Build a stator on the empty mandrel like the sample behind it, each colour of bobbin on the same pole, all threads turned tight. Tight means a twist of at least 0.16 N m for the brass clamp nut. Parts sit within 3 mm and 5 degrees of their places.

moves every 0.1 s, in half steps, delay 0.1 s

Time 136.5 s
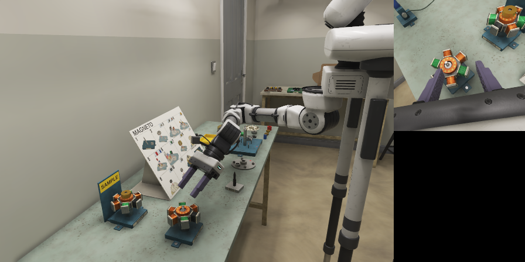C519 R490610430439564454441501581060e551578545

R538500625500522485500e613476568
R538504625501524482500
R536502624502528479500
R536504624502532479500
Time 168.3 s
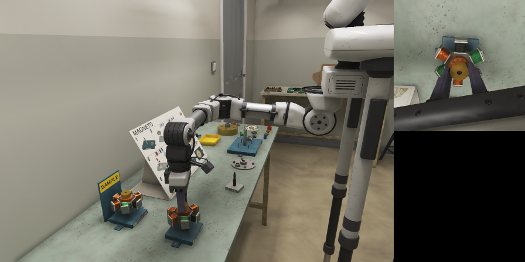C519 R487617416500600500491500400031e522560500

hold
R501500502500508500500
R501500502500548500500
R501500502502590499500e500500500
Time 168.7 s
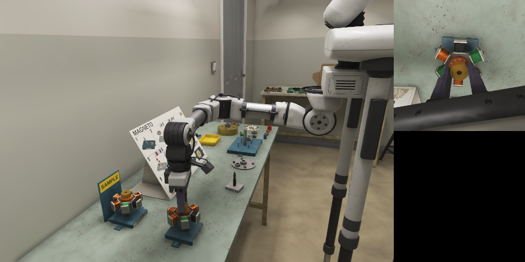C519 R487617416500600500486500401030e522560501

R501500502502614499500
R501500502502618499500
R501500502502618499500
R501500502502618499500
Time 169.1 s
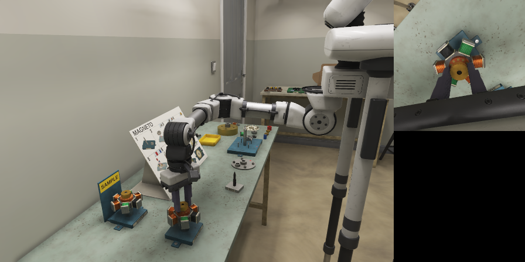C519 R487617416500600499419500441030e523559501

R501500502502618499500
R501500502502618499500
R501500502502618499500
R501500502504620498500e499492494
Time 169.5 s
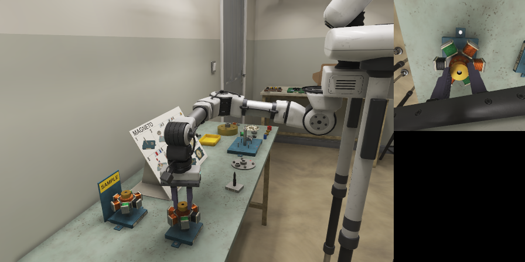C519 R487617416500600499403500523030e523557501

R501500502504620498500
R501500502502618499500
R501500502502618499500
R501500502502618499500
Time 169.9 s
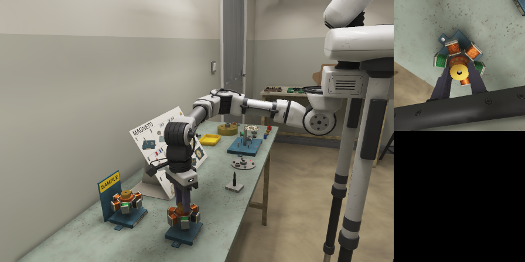C519 R487617416500600499454501589030e523555501

R501500502502618499500
R501500502502618499500
R501500502502618499500
R501500502502618499500e500490496
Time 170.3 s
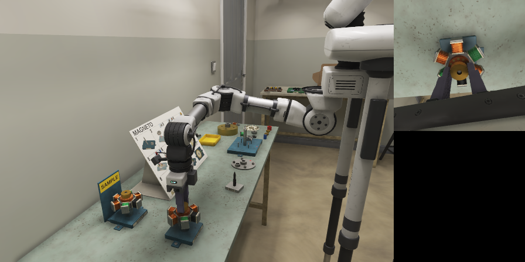C519 R487617416500600499537501593030e523552500

R501500502502618499500
R501500502502618499500
R501500502504618498500
R501500502501612497510
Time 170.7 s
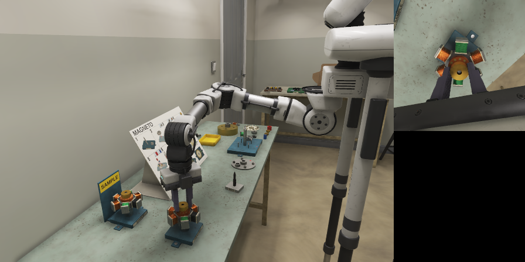C519 R487617416500600499594501533030e524549500

R502500504501572497500
hold
hold
R501500502501500497500
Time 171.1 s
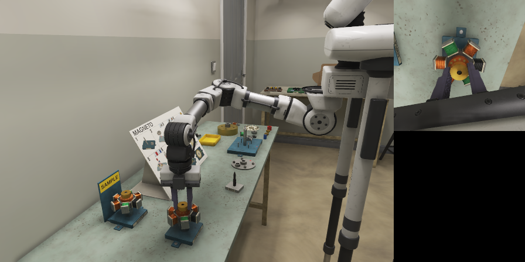C519 R487617416500600499600500491033e524546499

R500500500
R500500500502492499500
R500500500500452500500
R500500500498408501500
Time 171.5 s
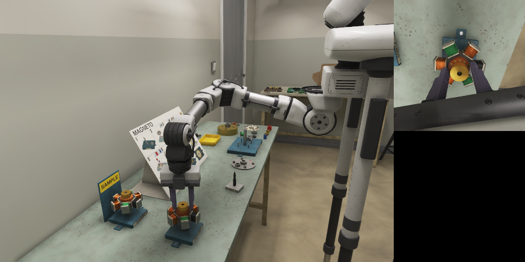C519 R487617416501600500600499497040e524546499

R500500500498386501500
R500500500500382500500
R500500500500382500500
R499500498499382498500
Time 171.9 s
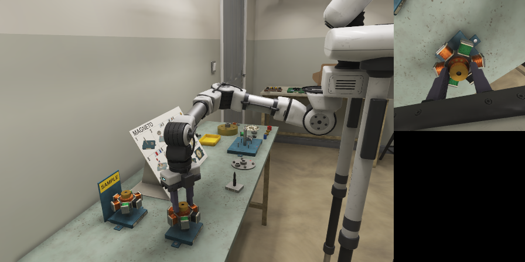C519 R487617416501600500571500570040e524549500

R500500500500382500500
R500500500498382501500
R500500500497382499500
R500500500499382498500
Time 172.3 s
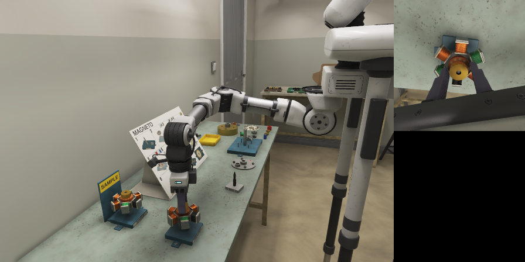C519 R487617416501600500493500600040e523552500

R500500500500382500500
R500500500498382501500
R500500500498382501500
R500500500498382501500
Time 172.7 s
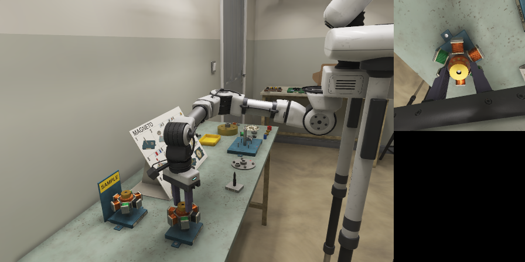C519 R487617416501600500420501560040e523555500

R500500500500382500500
R500500500499382498500
R499500498499382498500
R500500500498382501500e498518501
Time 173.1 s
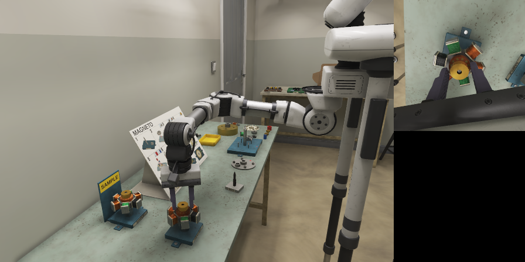C519 R487617416501600500402501479040e523557501

R500500500498382501500
R500500500500382500500
R500500500500382500500
R500500500500390500500
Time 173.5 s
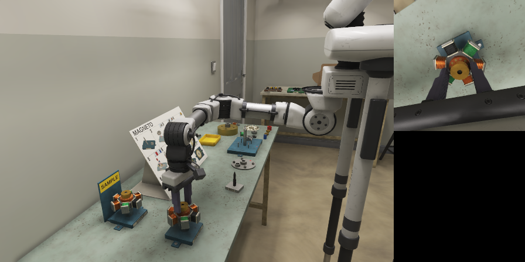C519 R487617416500600500452500413040e522560501

R500500500499430498500
hold
R500500500500496500500
hold
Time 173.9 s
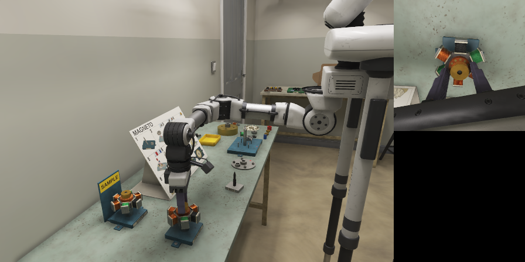C519 R487617416501600500491500400040e522561501

R500500500500500500460
hold
hold
hold
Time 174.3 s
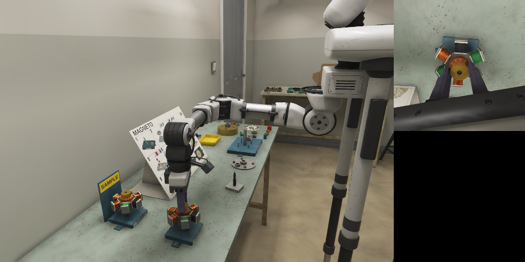C519 R487617416501600500492500400031e522561501

R501500502500508500500
R501500502500548500500
R501500502502592499500
R501500502503614501500
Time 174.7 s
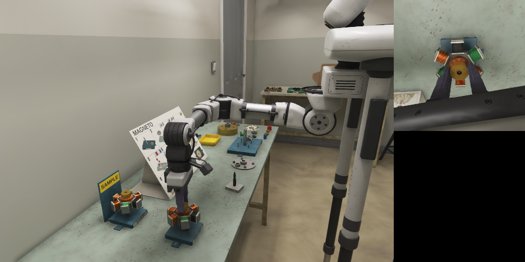C519 R487617416501600499470500405030e522561501

R501500502503618501500
R501500502502618499500
R501500502502618499500e500498500
R501500502502618499500
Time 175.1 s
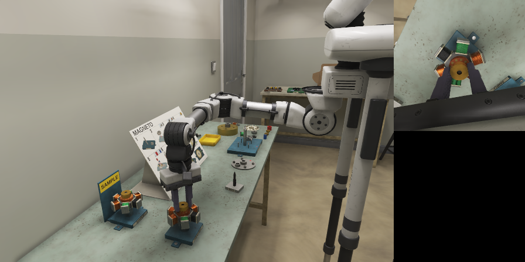C519 R487617416500600499408500460030e523559501

R501500502502618499500
R501500502502618499500
R501500502504620498500
R501502502504620498500
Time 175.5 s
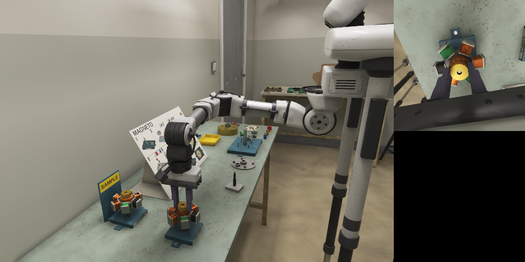C519 R487617416500600499410500543030e523557501

R501502502502618499500
R501502502502618499500
R501502502502618499500
R501502502502618499500
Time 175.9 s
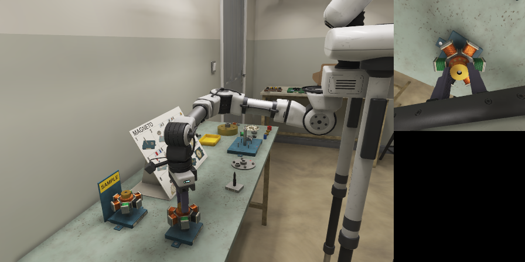C519 R487617416500600499474501597030e523554500

R501502502502618499500
R501502502502618499500
R501502502502618499500e501492497
R501502502502618499500
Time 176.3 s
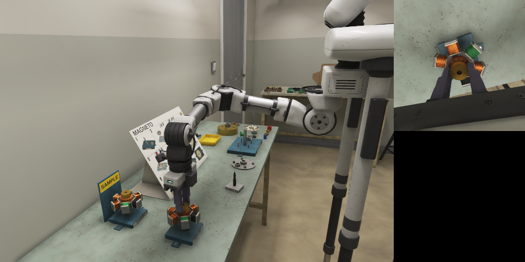C519 R487617416500600499556501583030e524551500

R501502502501618497500
R501502502501618497500
R501502502502612499510
R501502502501572497500
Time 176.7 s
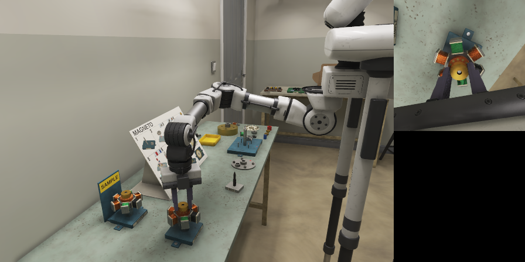C519 R487617416500600499599500513030e524548500

R501502502501528497500
hold
hold
hold
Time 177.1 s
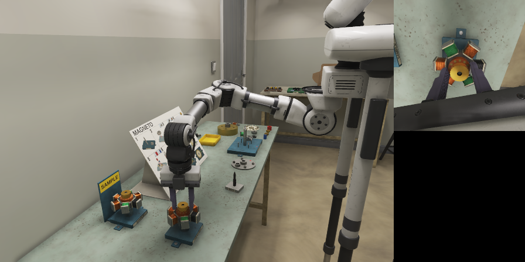C519 R487618416500600499600500491040e524547499

R500500500500492500500
R500500500500452500500
R500500500500408500500
R500500500500386500500
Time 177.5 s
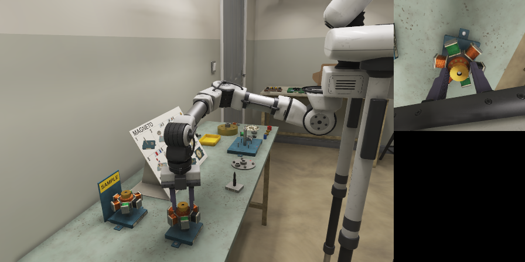C519 R487618416501600500599500514040e524547499

R500500500500382500500
R500500500499382498500
R500500500497382499500
R500500500498382501500
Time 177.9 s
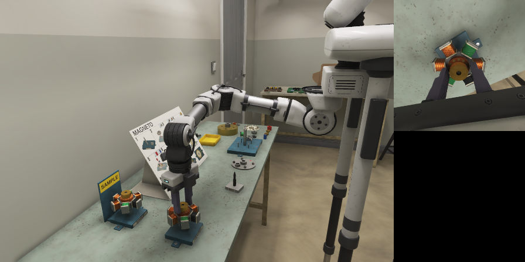C519 R487618416501600500555499584040e523551500

R500500500498382501500
R499498498500382500500
R498500501500382500500
R500500500500382500500
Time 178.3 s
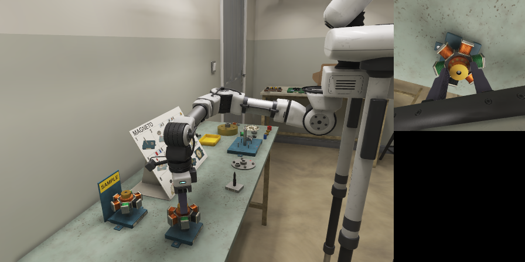C519 R487617416501600500473500596040e523554500

R500500500497382499500
R500500500497382499500
R500500500498382501500
R500500500500382500500
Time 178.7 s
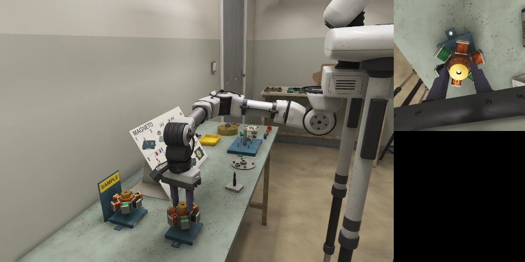C519 R487618416501600500409501542040e523556501

R500500500500382500500
R500500500500382500500
R500500500497382499500
R500500500497382499500e499518503
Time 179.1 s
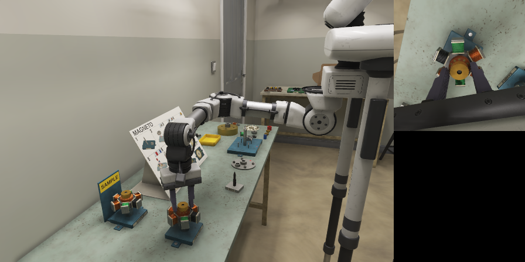C519 R487618416500600500409500459040e523558500

R500500500500382500500
R500500500500382500500
R500500500500390500500
R500500500500430500500
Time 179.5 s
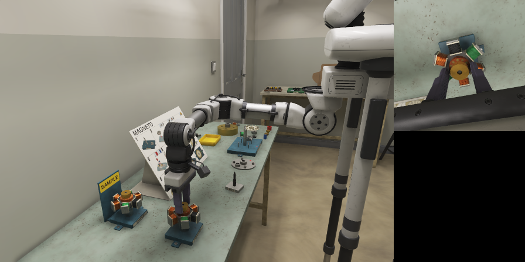C519 R487618416501600500471500404040e522561501

R500500500500472500500
hold
hold
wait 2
R500500500500500500460
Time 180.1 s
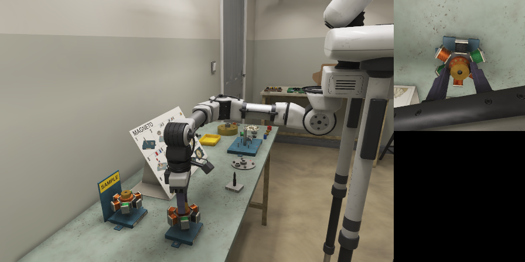C519 R487618416501600500492500400040e522561501

hold
hold
hold
hold
hold
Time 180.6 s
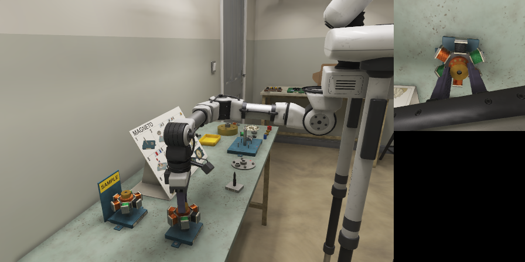C519 R487618416501600500492500400030e522561501

R501500502500528500500
R501500502500574500500
R501500502502608499500
R501500502502622499500
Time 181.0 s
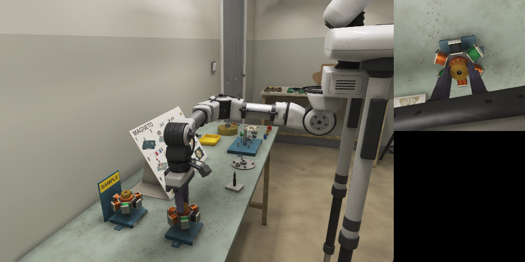C519 R487618416501600500459500409030e522561501

R501500502502624499500
R501500502502622499500e500498500
R501500502502622499500
R501500502502622499500
